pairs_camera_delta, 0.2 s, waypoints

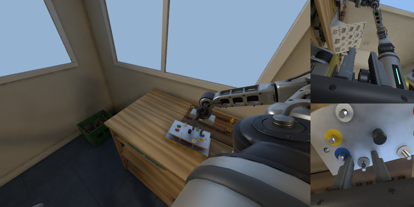R 240 148 587, 4 77 63, -83 -33 45, 32. L -251 239 224, 92 -23 32, 0 -80 -59, 25. Base. Camera 1324, 0 -81 -59

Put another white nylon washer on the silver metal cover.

R: position x=+0 y=-10 z=-6 rotation rx=-0.1 ry=+0.0 rz=+0.0 grip=+7 | L: position x=+0 y=+0 z=+0 | base forward=+0 left=+0 turn_left=+0.0
